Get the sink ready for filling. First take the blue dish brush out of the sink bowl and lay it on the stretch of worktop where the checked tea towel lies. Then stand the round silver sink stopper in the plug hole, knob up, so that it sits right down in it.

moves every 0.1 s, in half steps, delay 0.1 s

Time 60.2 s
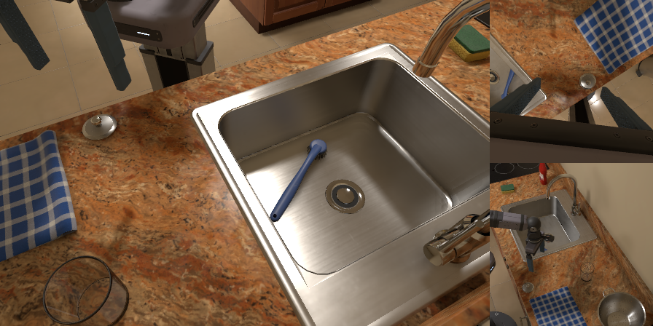C555 R440578343500600501405500533128e432496418

hold
R510506501
R526512502500502500492
R548524501500504500500
R567534502500504500490
R579542503500506500500
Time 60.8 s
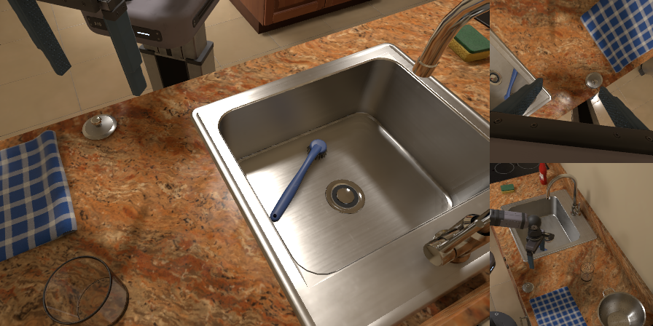C555 R450583344500600501406500535110e435497417

R586544503499506498491
R589546504499506498500
R589548504499506498490
R588550502499506498500
R588550502499506498490
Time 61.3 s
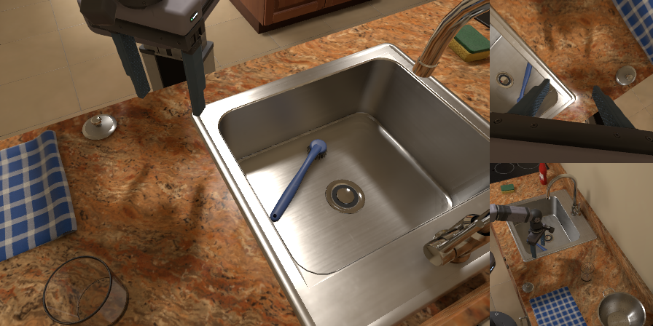C555 R474596345500600500409499540091e443500411

R586550503499506498500
R586552503499506498490
R585552502499506498500
R583556503501506497491
R582558503502504499500
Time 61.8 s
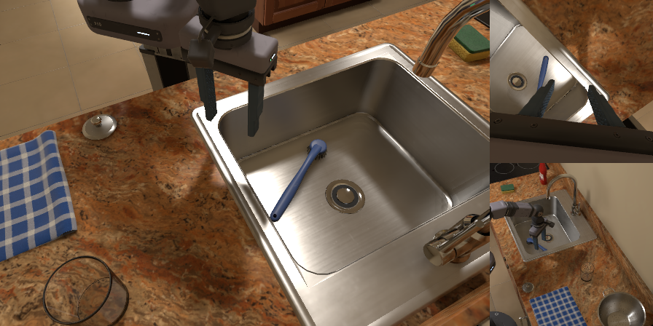C555 R497611346500600501411500546062e457508403

R579560503499506498490
R577562504499506498500
R575564505499506498500
R572570502499506498500
R564576501499506498500
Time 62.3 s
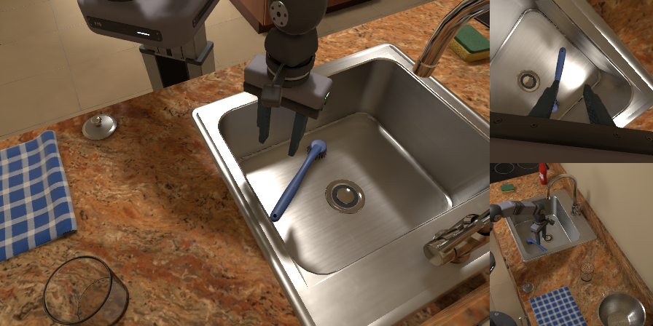C555 R517627347500600500414499550052e469519397

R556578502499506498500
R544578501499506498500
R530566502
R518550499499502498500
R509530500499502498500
